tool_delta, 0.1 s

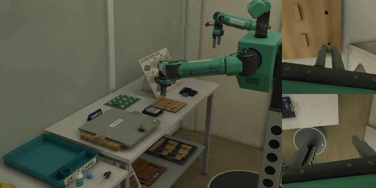R 572 700 2652, -1 100 0, 46 1 89, 110. L 156 971 2329, 0 100 0, -67 0 74, 14. Base. Camera 1887, 0 38 92, 100 0 0

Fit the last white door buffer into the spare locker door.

R500500500 L499500493500500500494 B500500500
